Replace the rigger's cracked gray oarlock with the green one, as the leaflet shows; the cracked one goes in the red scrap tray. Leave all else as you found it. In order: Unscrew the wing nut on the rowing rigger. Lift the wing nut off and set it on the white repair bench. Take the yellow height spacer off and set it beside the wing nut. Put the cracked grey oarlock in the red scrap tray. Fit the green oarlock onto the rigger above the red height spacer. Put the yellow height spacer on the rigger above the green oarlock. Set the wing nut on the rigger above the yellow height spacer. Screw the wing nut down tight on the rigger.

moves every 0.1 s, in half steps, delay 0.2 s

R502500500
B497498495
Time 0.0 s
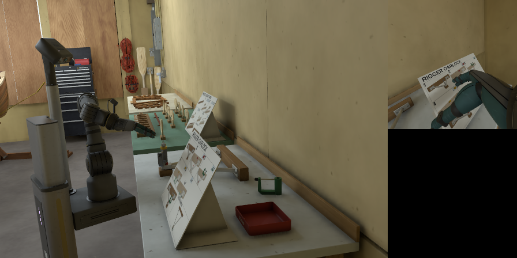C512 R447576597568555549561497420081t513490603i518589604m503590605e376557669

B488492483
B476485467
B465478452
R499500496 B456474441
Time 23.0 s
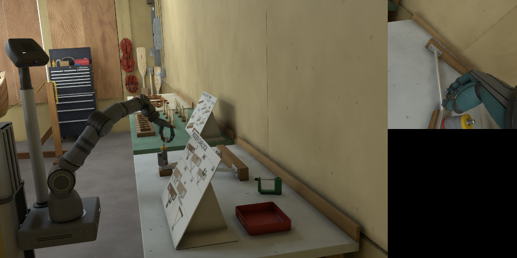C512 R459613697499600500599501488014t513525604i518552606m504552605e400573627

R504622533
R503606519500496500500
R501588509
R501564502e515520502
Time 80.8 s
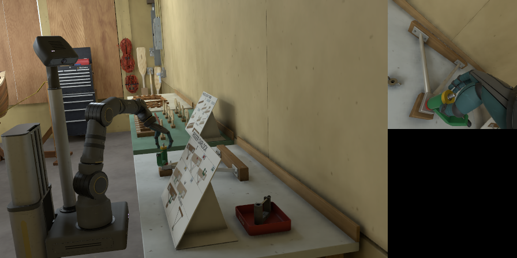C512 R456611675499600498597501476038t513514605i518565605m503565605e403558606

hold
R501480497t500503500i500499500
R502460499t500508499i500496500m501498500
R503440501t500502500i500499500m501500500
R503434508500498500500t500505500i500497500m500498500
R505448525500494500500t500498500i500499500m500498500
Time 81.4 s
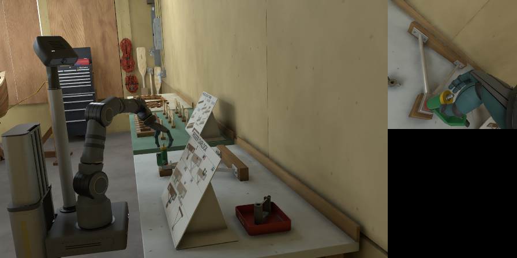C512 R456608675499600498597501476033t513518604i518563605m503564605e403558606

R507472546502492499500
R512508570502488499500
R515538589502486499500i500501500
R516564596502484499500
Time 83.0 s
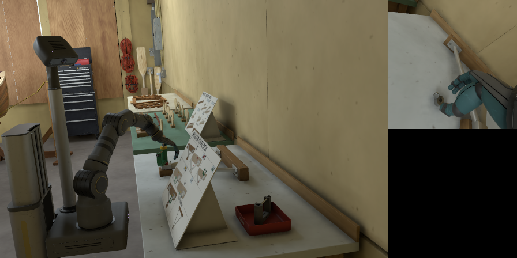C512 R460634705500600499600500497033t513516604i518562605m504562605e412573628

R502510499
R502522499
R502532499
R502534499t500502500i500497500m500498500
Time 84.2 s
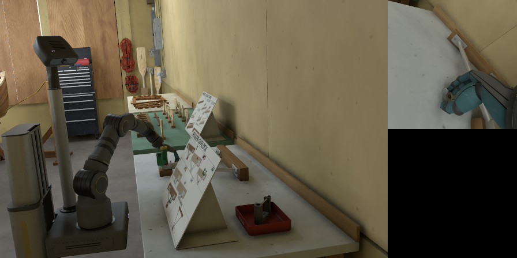C512 R460642705500600500600500497026t513520605i518558606m504560605e413574630

Rt500504500m500496500
Rt500501500i500496500m500495500
Rt500498500i500501500m500495500
Rm500495500
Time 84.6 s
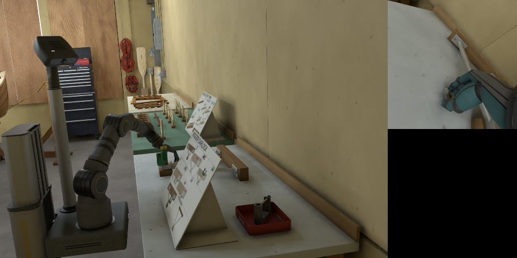C512 R460642705500600500600500497018t513525605i518554606m504556605e413574630

Rm500495500
Rt500504499i500496499m500500499
Rt500510498i500493498m500500499
Rt500507499i500495499
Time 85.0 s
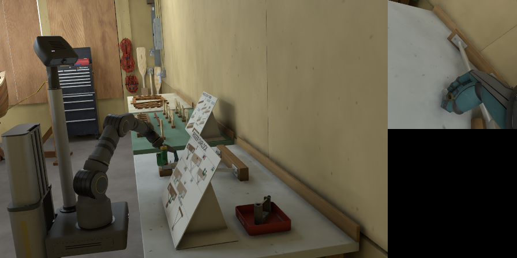C512 R460642705500600500600500497018t513522605i518554606m504552605e413574630

Rt500506499
Ri499496499m500498499
Rt501507498i499495498m500497499
hold
Rt501508498i500495499
hold
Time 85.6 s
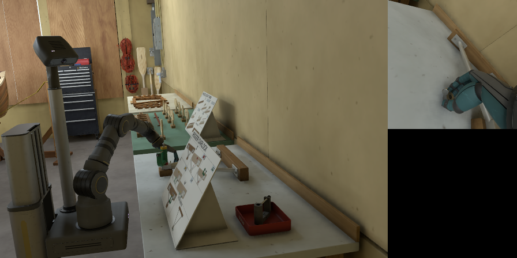C512 R460642705500600500600500497015t512525605i518552605m503553605e413574630

R501488497
R501468497
R501438497501502502500
R501408497
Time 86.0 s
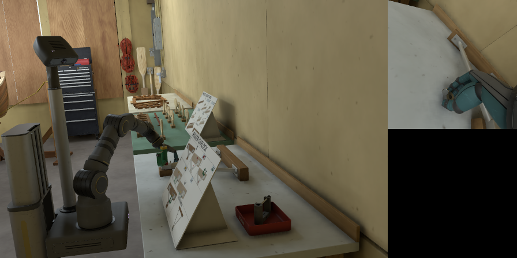C512 R460642705500600499600500497015t513525604i518552605m503553605e413574630

R500384493500504500500
R498370487500504500500
R497364478500504500500t501508498i499494498m500497499
R496366469500504500500t501510498i499493498
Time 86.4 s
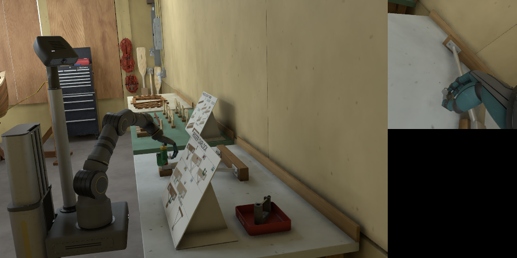C512 R460630704499600500600501496015t513525604i518552605m503553605e412572628

R496378456500504500500t501511497i499492497m500496499
R493396444500504500500
R492422428500504500500
R489450410500504500500i500493498
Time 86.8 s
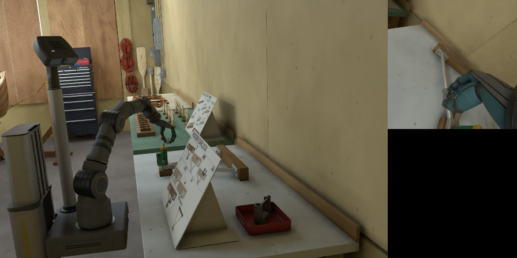C512 R459609700500600500600500494014t513525605i518552605m503553605e410569624

R487476400500504500500
R487498397
R487512411498504501500
R493524437
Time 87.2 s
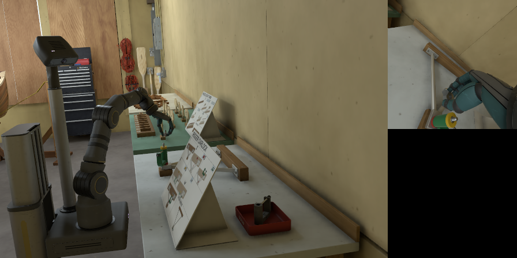C512 R457599686500600500600500492014t513525604i518552605m503552605e404559609

R495524462
Rt501509498i499494498m501497499
Rt501507498i499495498
Rm500498499
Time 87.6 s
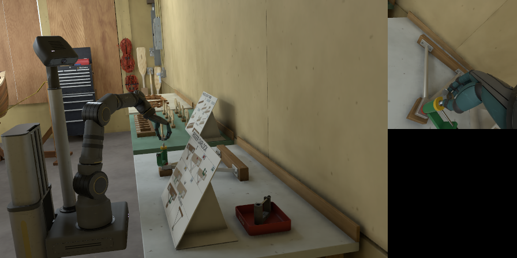C512 R456602676500600500600500490014t513526604i518552605m503552605e400557602

hold
Ri500495499
hold
R502502499498500501500
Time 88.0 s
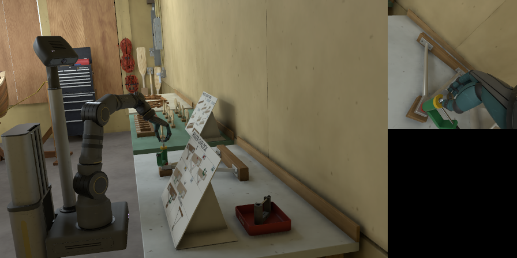C512 R456603675499600500600500490015t513525604i517552605m503553605e400557602

R504504499497500499500
R504508499
R502512499
R502516499
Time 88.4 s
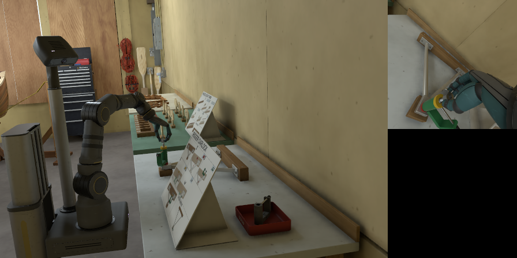C512 R456603675499600499600501490015t513525604i518552605m503553605e401557603

R501518497
R501514497
R501510497t501506499i500496499
Rt500502500i500499500m500499500
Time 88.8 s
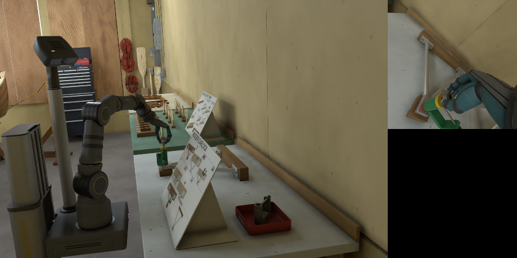C512 R456605676500600498600500490015t513525604i518552605m503553605e401557603

Rt500499500i500501500m500501500
Rt500499500i500501500m500502500
R502500499t500498500i500502500m500502500
Rt500498500i500503500m500503500
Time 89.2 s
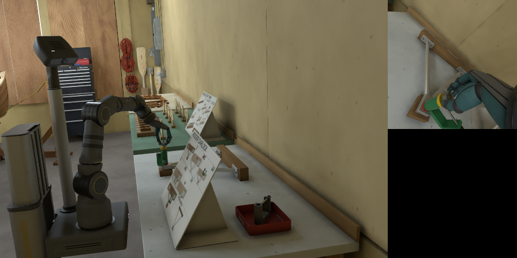C512 R456607676500600498600500490018t512523605i518553606m503554605e401557603

Rt500495500i500507500m500506500
Rt500494500i500507500m500507500
hold
hold
hold
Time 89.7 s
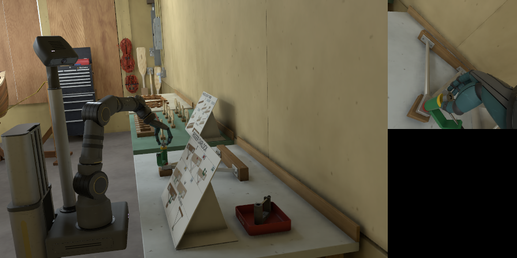C512 R456607676500600498600500490027t512519605i518559606m503559605e401557603

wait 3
R503484498t500496500i500505500m501504500
R502468496t500494500i500506500m501506500
R501452497
R501444497m500503500
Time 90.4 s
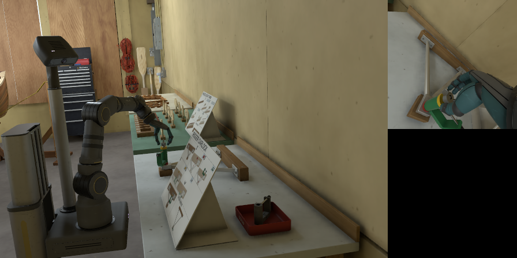C512 R456606676500600498600500490033t512516605i518562606m503563605e401557603

R502450499
R502460499
R502474499
hold
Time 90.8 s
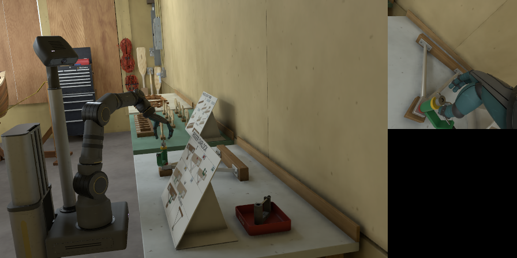C512 R456599676500600498600500490043t512511605i518567606m504568605e401557603

hold
hold
hold
Rt504502500i500504500
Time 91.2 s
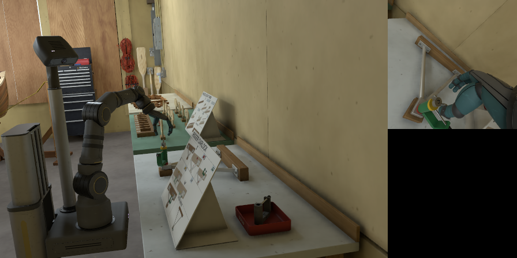C512 R456595676500600498600500490044t512511605i518567606m504568605e401557603

Rt526515498i501518498m500510502
Rt543534488i502535490m500532499
Rt542551473i503541483m500549489
Rt518559462i503535479m500547481
Rt495548466m500531482
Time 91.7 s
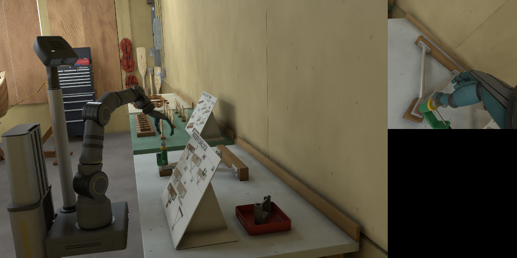C512 R456595676500600498600500490047t545530601i520591602m504587607e401557603

hold
Rt491511492i499500500m500503497
Rt496496504i495482515m500481513
Rt494482510i492453524m500439515
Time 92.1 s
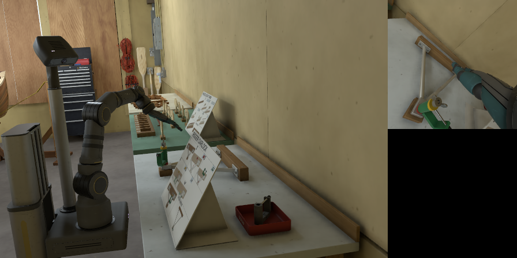C512 R456595676500600498600500490025t550585563i522618584m503627588e401557603

Rt485470511i493432519m501416487
Rt475462502i498439507m502431463
Rt476469495m502466460
Rt484479496i501485497
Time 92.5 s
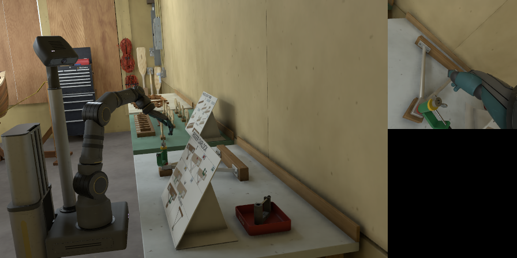C512 R456595676500600498600500490000t540565574i513566608m504554595e401557603

Rt491491497i500495498m500499493
Rt496497497i500497499m500500497
R499502498501500497500t498499498
R493504500499500491500t499499499
